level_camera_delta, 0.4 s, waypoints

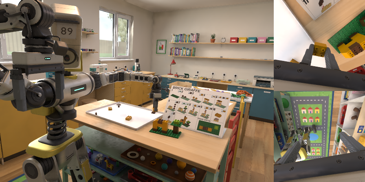R -238 131 459, 0 100 0, -33 0 -94, 110. L 144 390 1243, 0 100 1, 14 1 -99, 31. Base. Camera 514, 1 21 98, 100 -4 0

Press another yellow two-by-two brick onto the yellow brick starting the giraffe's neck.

R500500500 L537489406500547500490 B500500500
